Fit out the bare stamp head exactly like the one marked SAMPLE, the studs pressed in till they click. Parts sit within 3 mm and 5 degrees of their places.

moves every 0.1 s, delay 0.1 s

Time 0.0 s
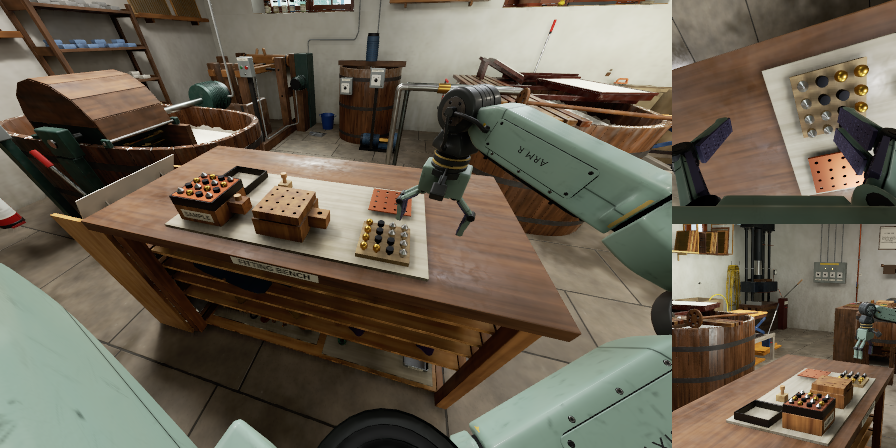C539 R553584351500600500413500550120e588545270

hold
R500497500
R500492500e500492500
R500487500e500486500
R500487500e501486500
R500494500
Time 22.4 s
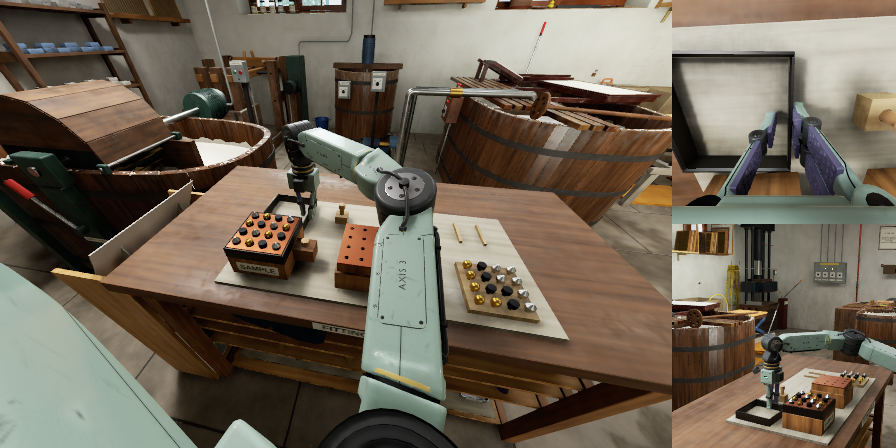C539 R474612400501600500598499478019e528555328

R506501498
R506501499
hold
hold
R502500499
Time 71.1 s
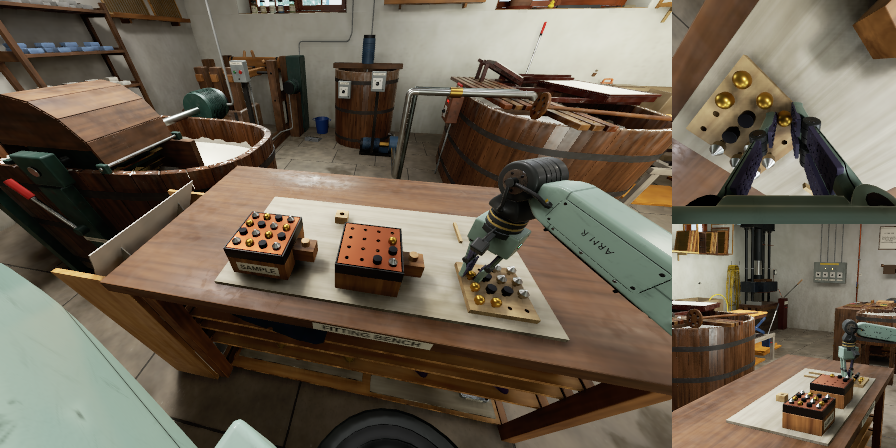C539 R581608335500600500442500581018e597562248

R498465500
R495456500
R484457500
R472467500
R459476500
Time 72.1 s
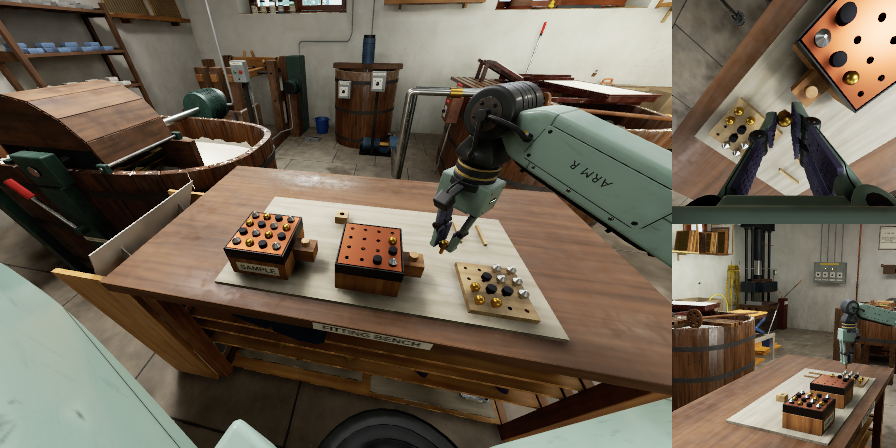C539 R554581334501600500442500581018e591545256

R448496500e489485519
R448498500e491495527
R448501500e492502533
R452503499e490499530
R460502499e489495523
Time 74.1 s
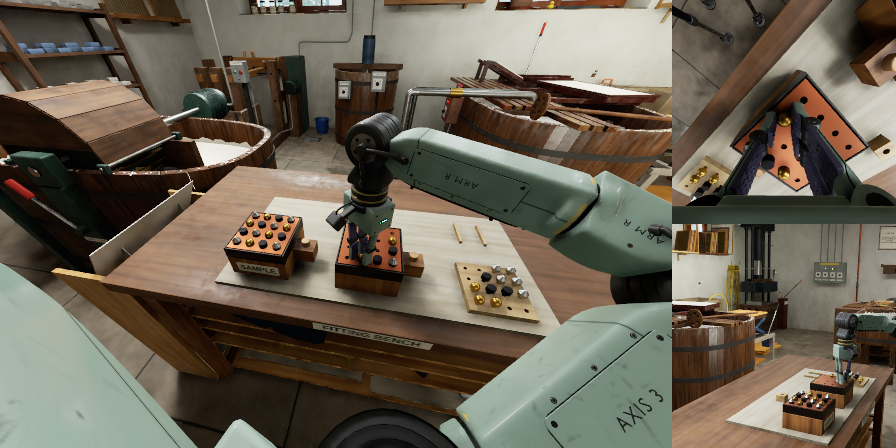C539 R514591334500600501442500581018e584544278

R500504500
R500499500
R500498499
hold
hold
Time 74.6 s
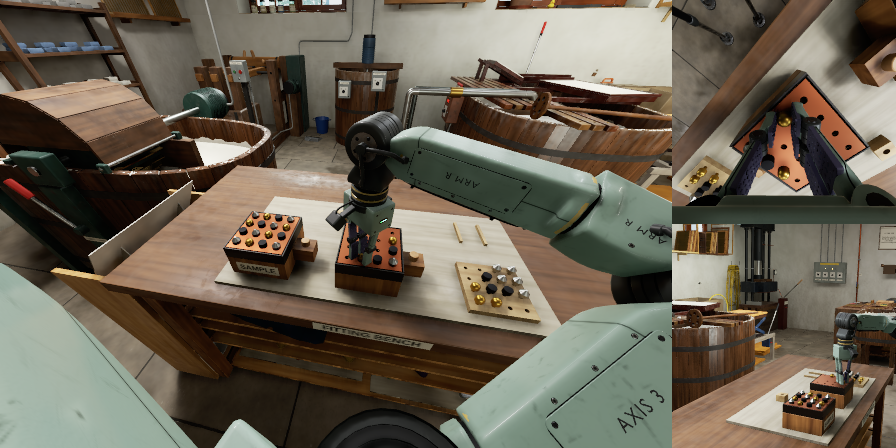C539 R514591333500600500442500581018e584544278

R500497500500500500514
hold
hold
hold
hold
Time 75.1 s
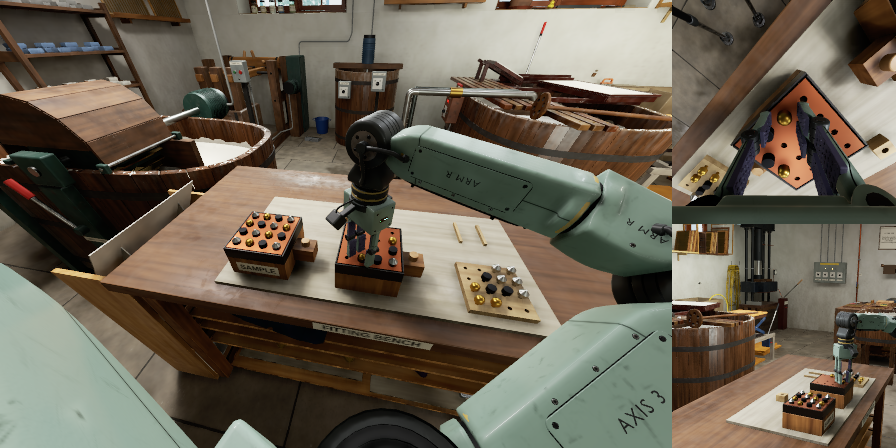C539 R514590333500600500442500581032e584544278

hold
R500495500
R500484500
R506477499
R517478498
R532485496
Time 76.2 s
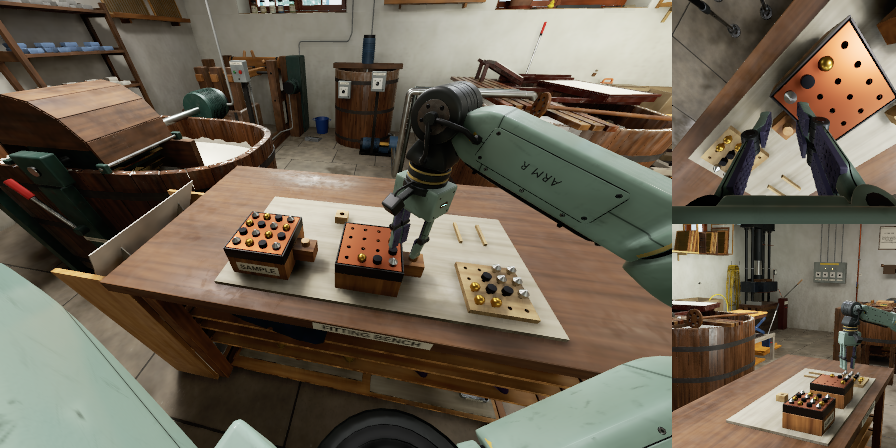C539 R539581331500600501442499581032e591548262

R555512494e507508468
R554515494e504505470
R553518494e502503471
R551520494e502506477
R539528496
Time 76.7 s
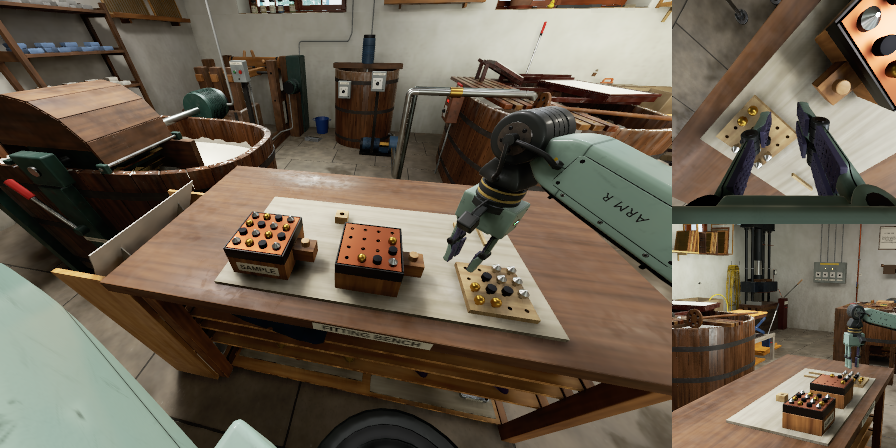C539 R568588328500600500442500581032e594551244

R525540498
R511541499
R503531499
R500518500
hold
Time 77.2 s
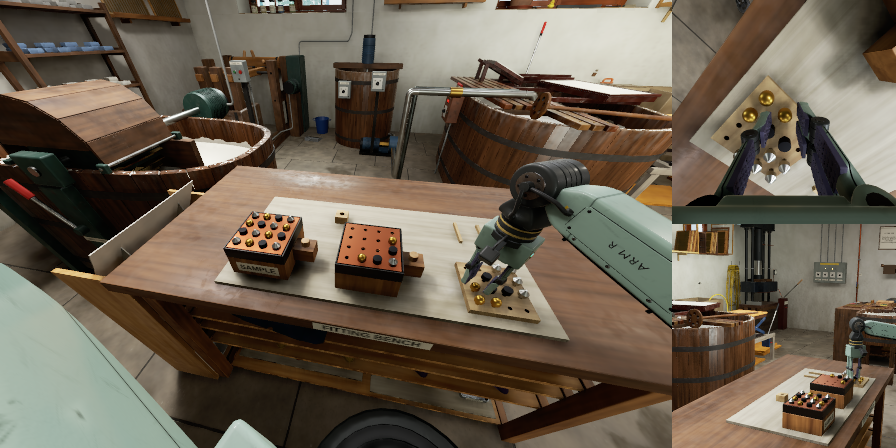C539 R580606327500600500442500581032e597560239

hold
hold
hold
R500500500500500500468
hold
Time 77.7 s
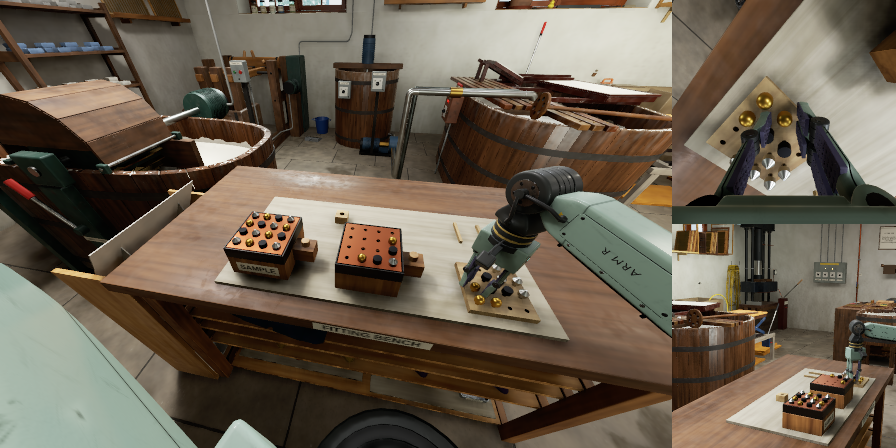C539 R580608327500600500442500581032e597561239

hold
hold
hold
hold
hold
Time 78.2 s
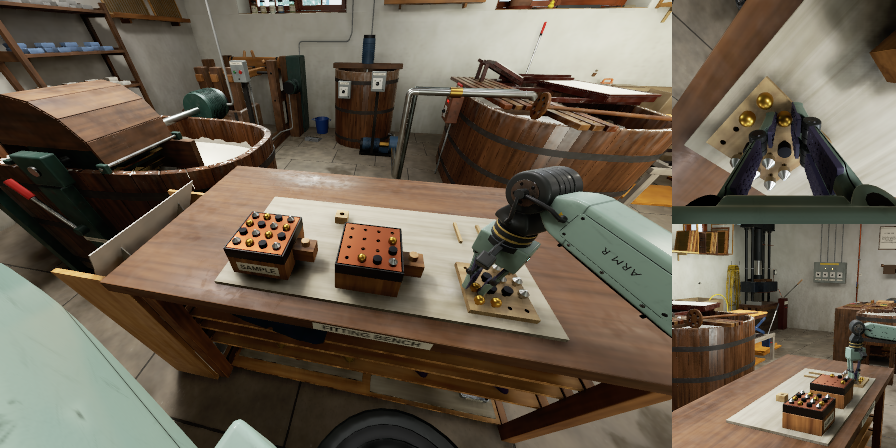C539 R580608327500600500442500581018e597561239

hold
R500499500
R500490500
R500479500
R498465501
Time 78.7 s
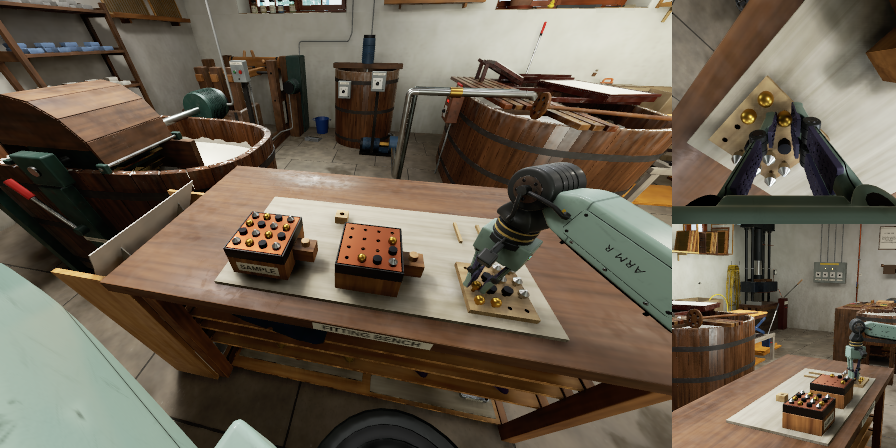C539 R580605327500600500442500581018e597561239

R495455502
R483456504
R471466507
R460476510
R454484512
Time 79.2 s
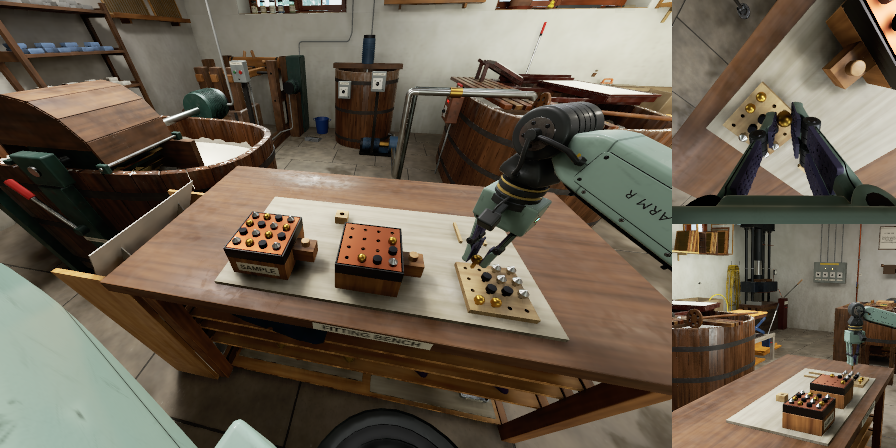C539 R571585329501600500442500581018e594550244

R450488512
R451490512e489482525
R449493513e488482527
R449496513e488487530
R449499513e491500538
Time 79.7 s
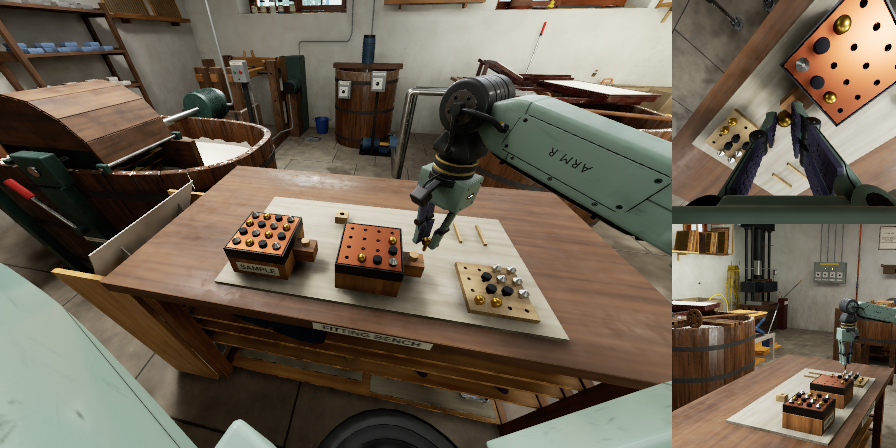C539 R544579335501600500442500581018e588540257

R452501512e491503538
R461502510
R473501506500501501500
R487501503
hold
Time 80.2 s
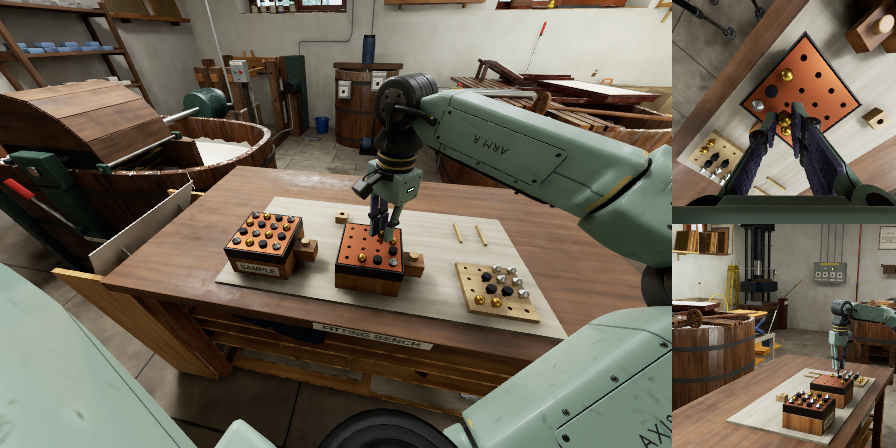C539 R524580340500600500443500582018e583538274

R500500501
hold
hold
hold
R500509500
R500518500
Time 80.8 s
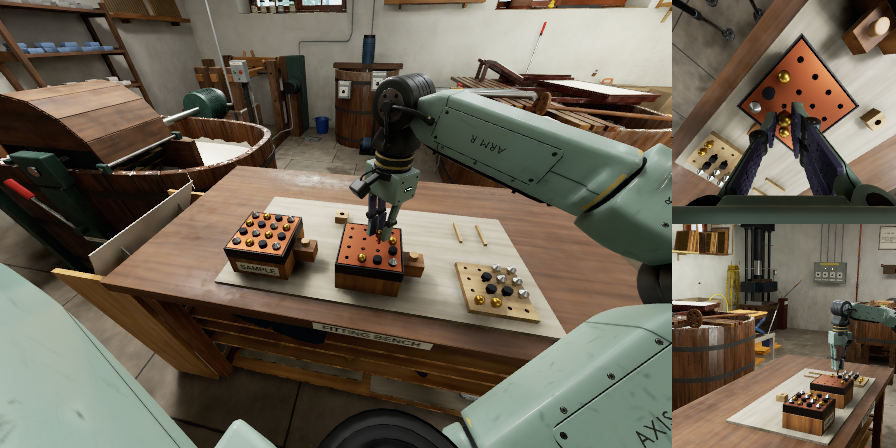C539 R523580340500600500443500582018e582538274

R500521500
R500518500
R500516499
R500515499
R500513500
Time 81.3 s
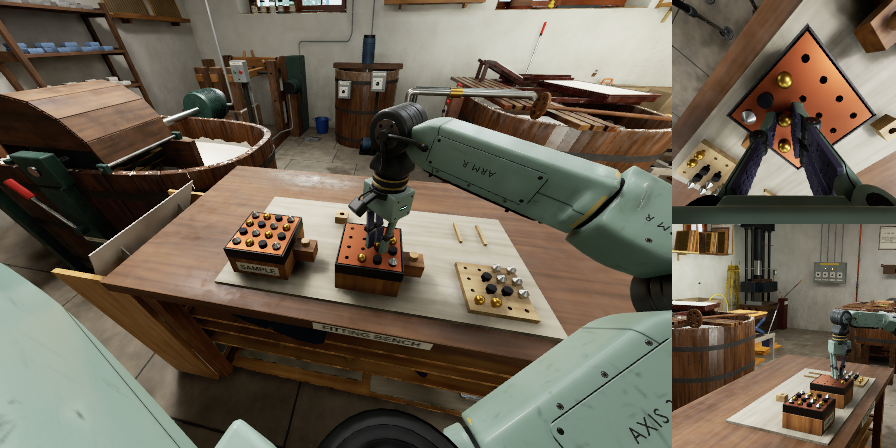C539 R523590340500600500443500582018e584542275

R500510500
R500509500
hold
R500503500
R500499500
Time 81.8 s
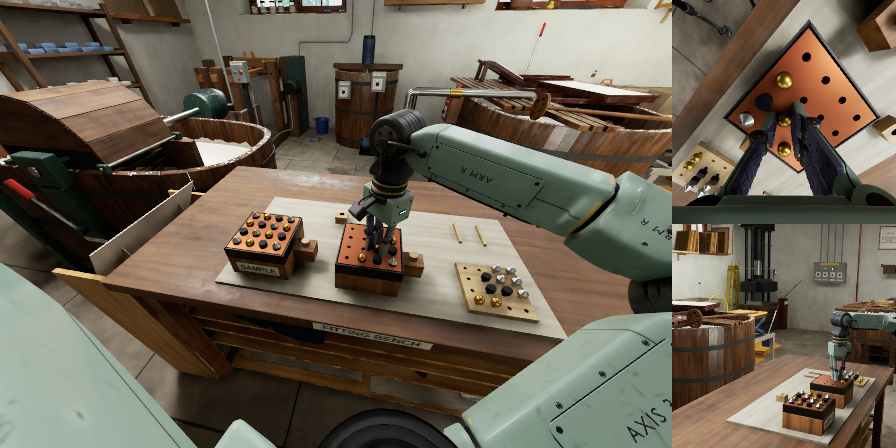C539 R523591341500600501443500582018e585543275

R500497500
hold
hold
R500497500500500500514
hold
hold
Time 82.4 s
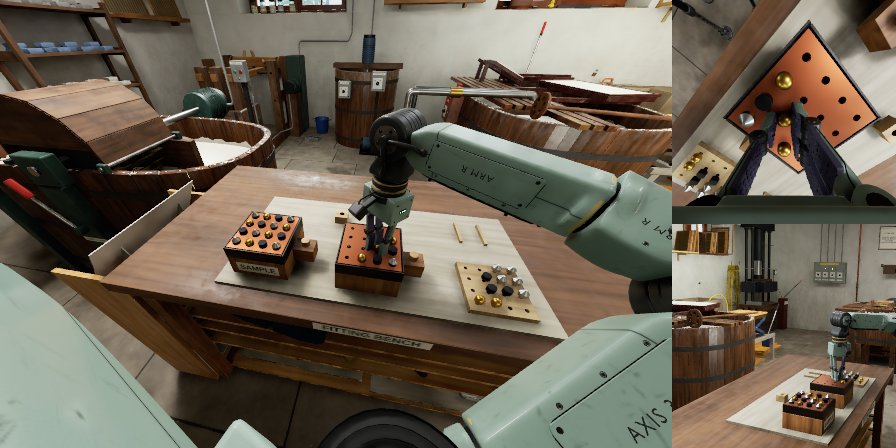C539 R523591340500600500443500582019e585543275

hold
hold
hold
R500495499
R500484500
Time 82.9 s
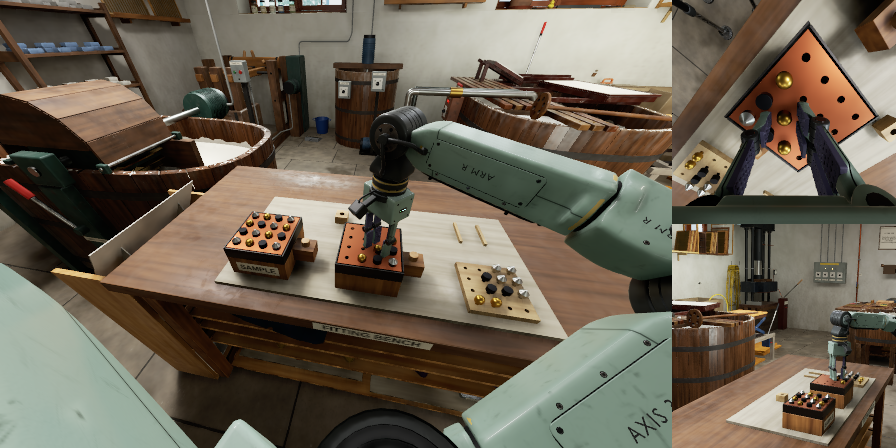C539 R523590340500600500443500582032e585543275

R506478500
R516478500
R530485500
R544492500
R553499500e512509476
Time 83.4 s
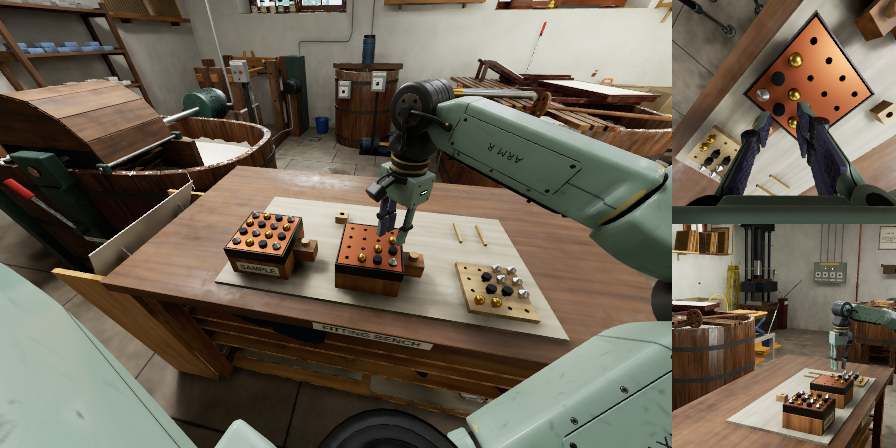C539 R532581340500600500443500582032e585541271

R556502499
R555503499
R554505500
R555509500
R555511500
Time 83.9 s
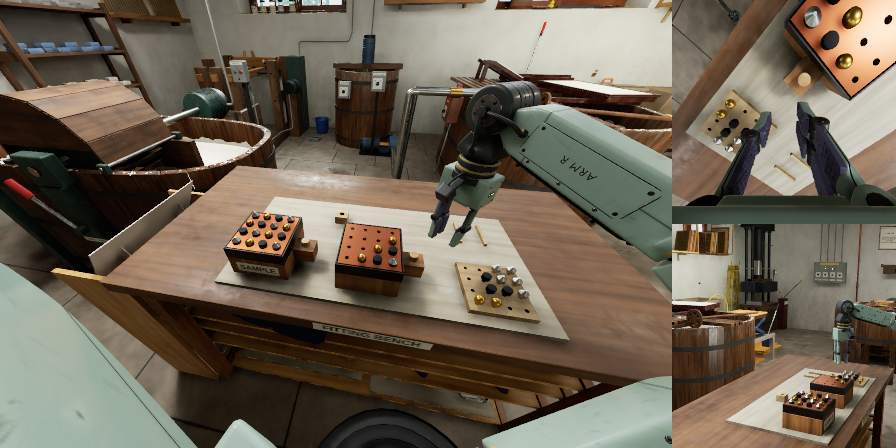C539 R562582340499600500443499582032e591548260

R555513500
R553514500500499499500e503504488
R551517500e500496488
R549519500e501501492
R539527500
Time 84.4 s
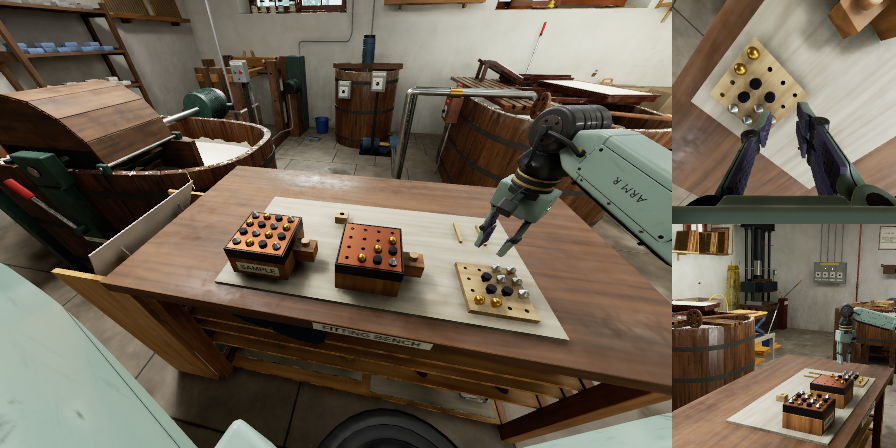C539 R591590340499600500442500581032e594552254

R523538500
R510539500
R502530501
R500519501
hold
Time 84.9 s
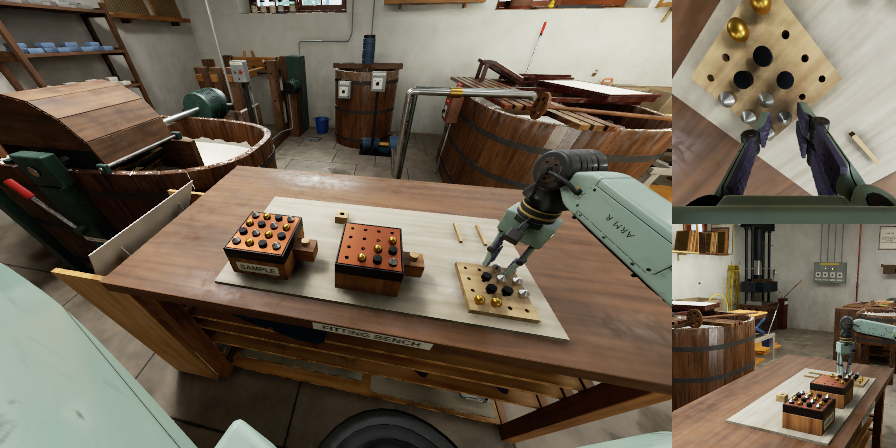C539 R600607341500600500442500581032e596560252

hold
hold
hold
R500500500500500500468
hold
hold
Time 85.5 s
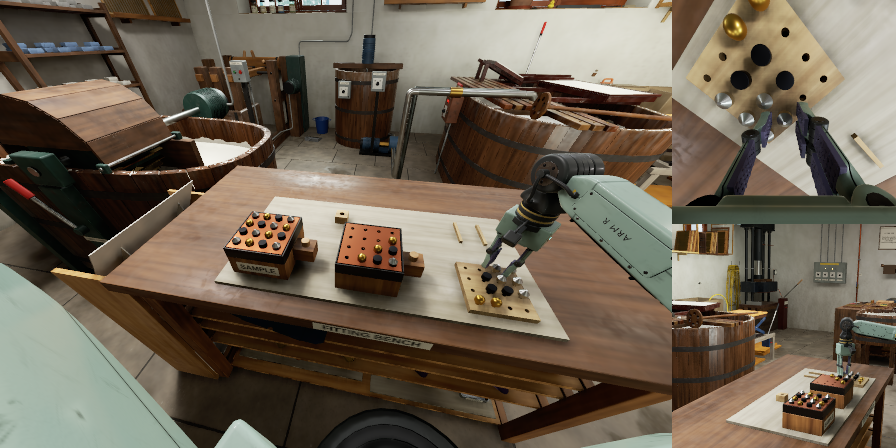C539 R600608341500600500442500581028e597561251

hold
hold
hold
hold
hold
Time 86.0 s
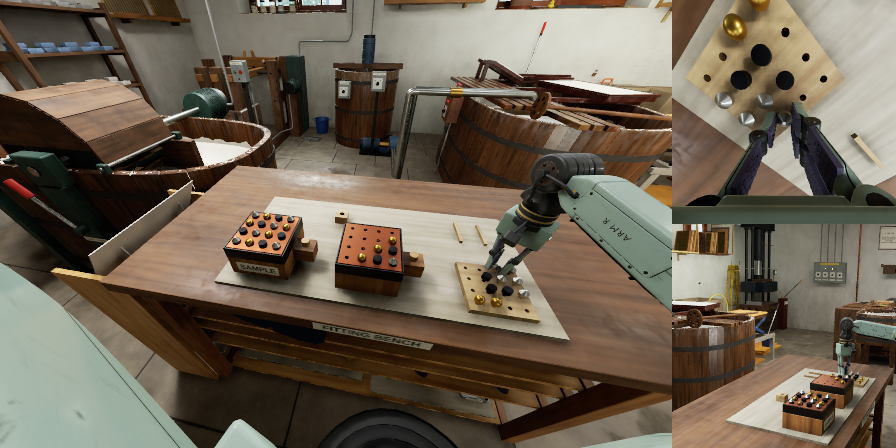C539 R600608341500600500442500581018e597561251

R500498500
R500489500
R499477500
R497463500
R493453501
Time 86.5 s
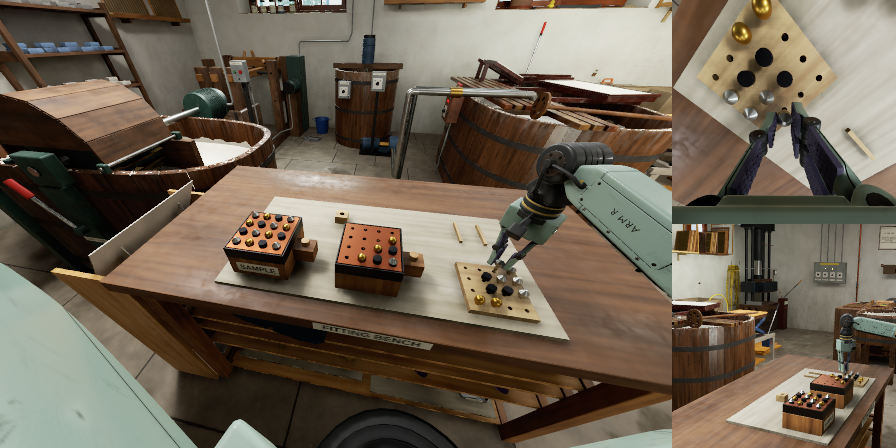C539 R599601341500600500442500581018e596558252

R479457502
R465470504
R454480506
R448485506
R445488506
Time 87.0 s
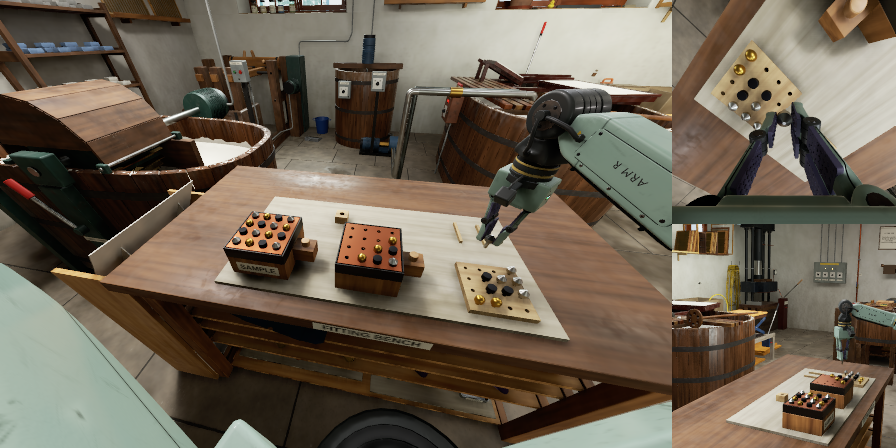C539 R583583342501600500442500581018e592548255

R445489507
R447492507
R446495507
R444497507e489487519
R445499506e487487521
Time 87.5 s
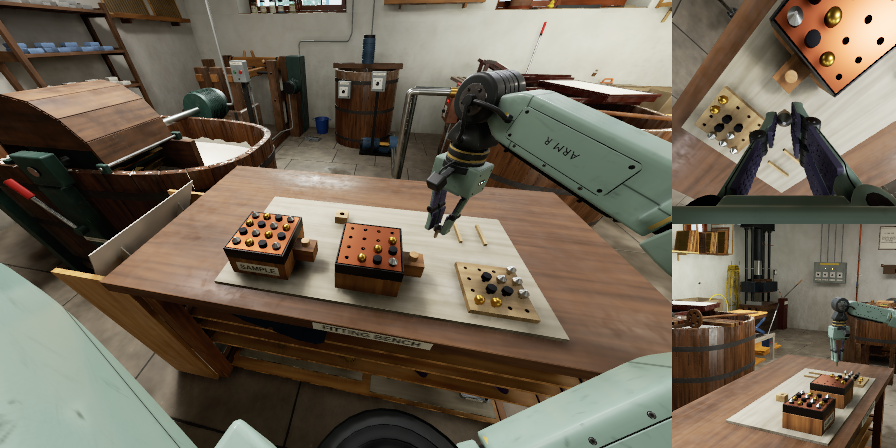C539 R554579345501600500442500581018e588542264

R445501506e490497527
R448502507e491506532
R458502506e491504527
R470502503
R485501501
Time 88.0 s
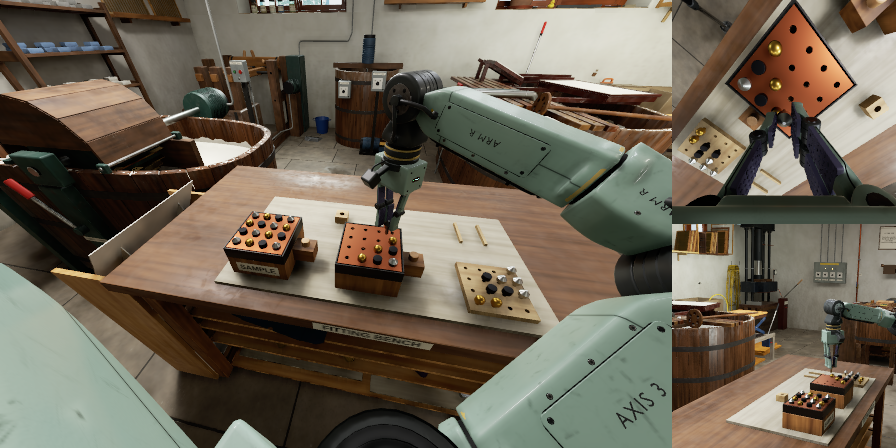C539 R527580348501600500442501581018e581540278

R495500501
hold
hold
R500510499
R500519500
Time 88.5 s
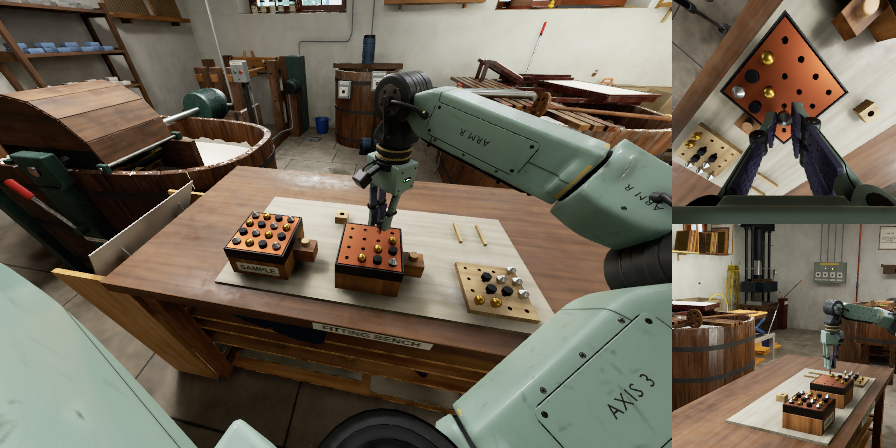C539 R525580349500600500442500581018e580539280

R500520501
R500517500
R500516499
R500516500
R500513500
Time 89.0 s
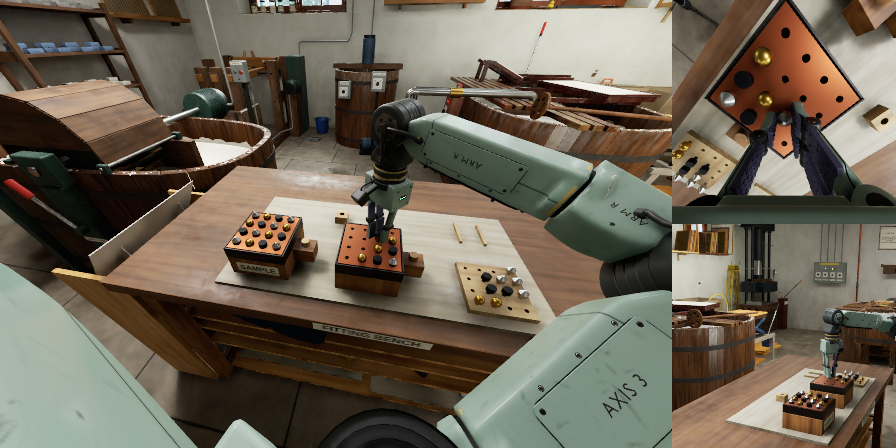C539 R525590349500600500442500581018e582543281

R500510500
hold
hold
R500504500
R500499499
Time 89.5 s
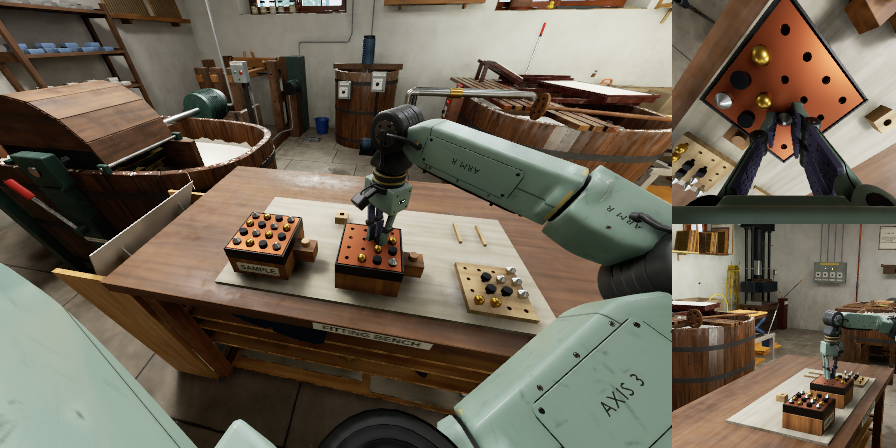C539 R525591349500600500442500581018e583545281

R500498499
hold
hold
R500497499500500500514
hold
hold
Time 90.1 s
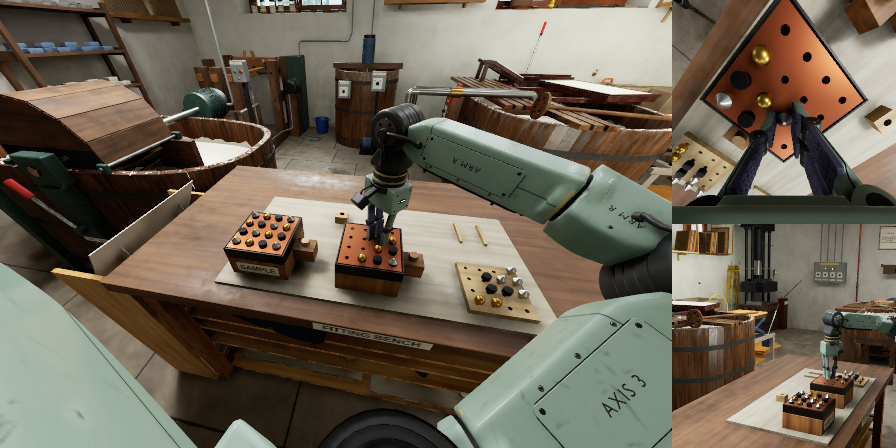C539 R525591348500600500442500582020e583544280

R500500500
hold
hold
R500494500
R500485501
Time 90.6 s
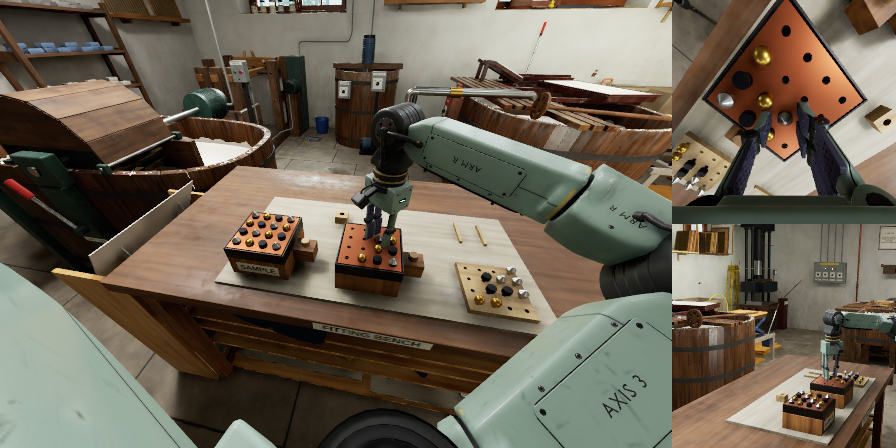C539 R525591348500600500442500582032e583544280

R505478500
R513478498
R527483496
R541492495
R550499494
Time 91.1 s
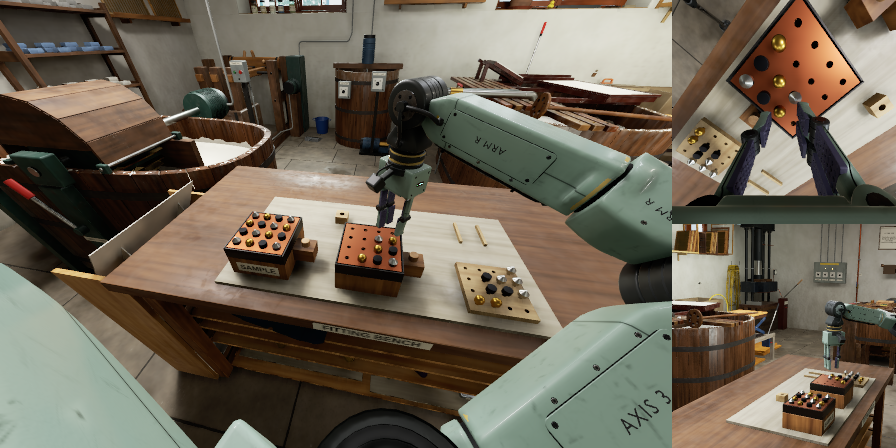C539 R533581347500600500442500581032e583542277

R554501494
R553501493e511508476
R553503493e510508476
R553505493e509510480
R553508494e508511482
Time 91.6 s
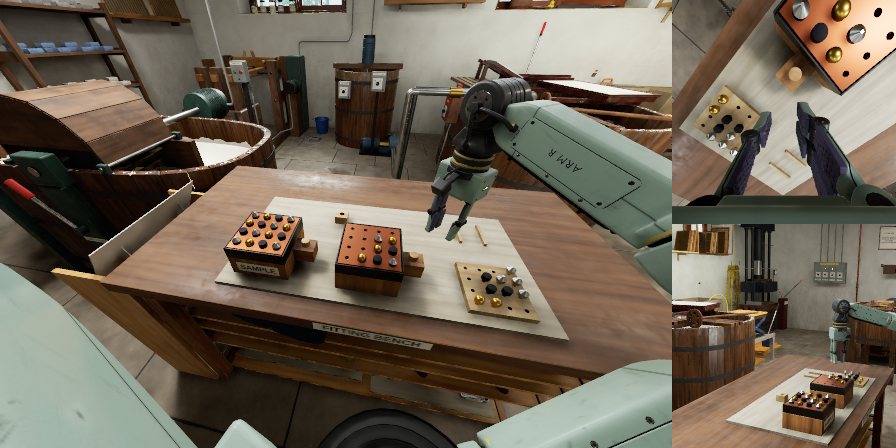C539 R561582344500600500442500581032e590547264

R553510494
R551511494
R551512494e503502485
R551513494e500495486
R549514494e501500490
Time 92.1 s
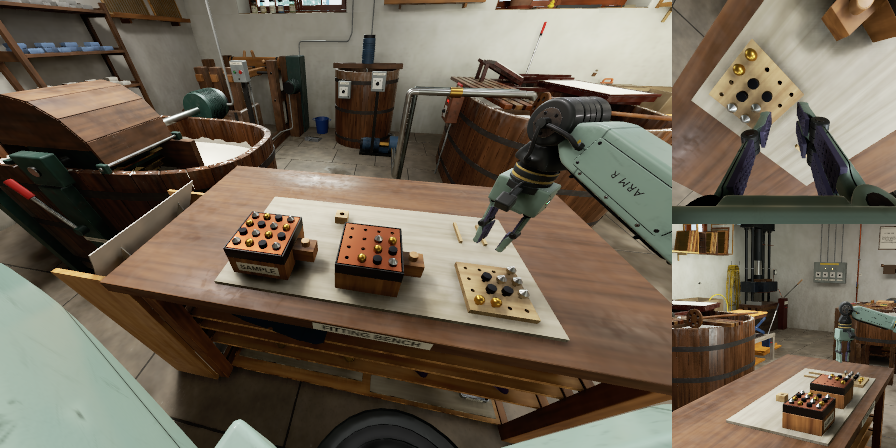C539 R590587341499600500442500582032e594552255

R545518494
R534527496
R521538498
R508538499
R502528500
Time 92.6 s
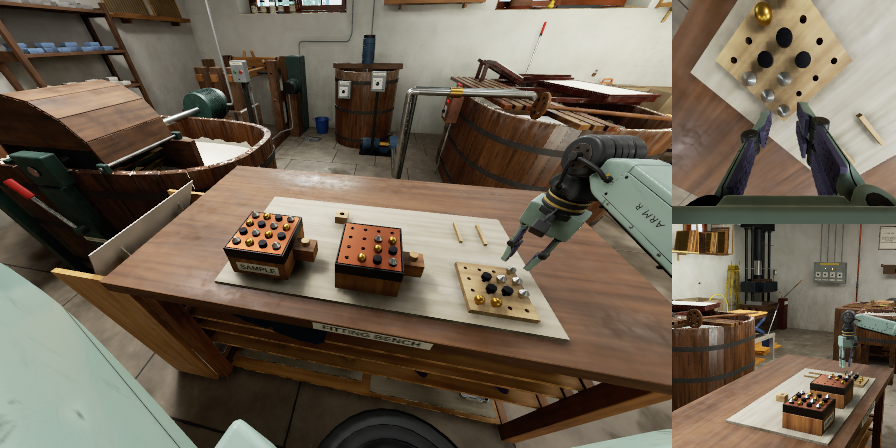C539 R608602339499600500442500582032e596557252

R500516500
hold
hold
hold
hold
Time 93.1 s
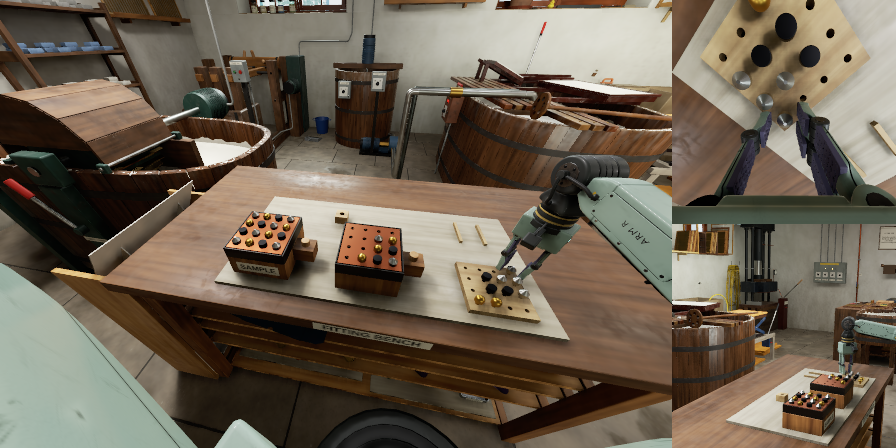C539 R608608339500600500442500582032e597561250

R500500501500500500468
hold
R500500500
hold
hold
hold
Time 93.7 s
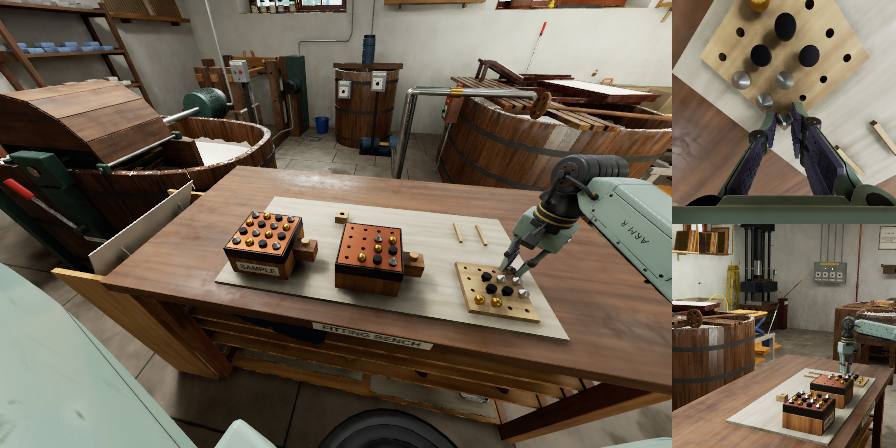C539 R608608339500600500442500582018e597561251

hold
hold
R500498500
R500489500
R499477500
